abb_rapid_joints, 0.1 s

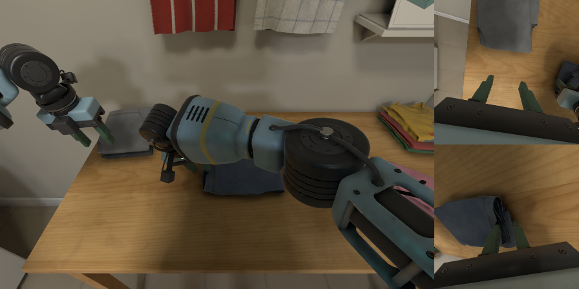R joints 110 -14 -102 51 -106 92 -112, 567 49 50, 19 -34 -92, 5 94 -33, 27. L joints 109 52 -77 92 86 -87 39, 572 305 157, 14 -11 -98, -1 -99 11, 55. Torso joints 411. Base. Head 0 45. Camera 193 0 520, 71 0 -71, 0 -100 0
T_ROB_R: MoveAbsJ [109.9,-14.1,-101.7,50.7,-106.3,92.0,-112.4], vmax, fine, tool0;
T_ROB_R: g_MoveTo 27.3;
T_ROB_L: MoveAbsJ [109.4,52.5,-77.3,92.4,86.1,-87.1,39.1], vmax, fine, tool0;
T_ROB_L: g_MoveTo 54.5;
Set_torso [411.3];
Set_base [0.0,0.0,0.0];
Set_head [-0.1,44.9];

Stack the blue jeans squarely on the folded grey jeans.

T_ROB_R: MoveAbsJ [109.9,-12.1,-100.4,54.0,-106.5,89.6,-110.9], vmax, fine, tool0;
Set_base [0.0,-0.2,0.0];
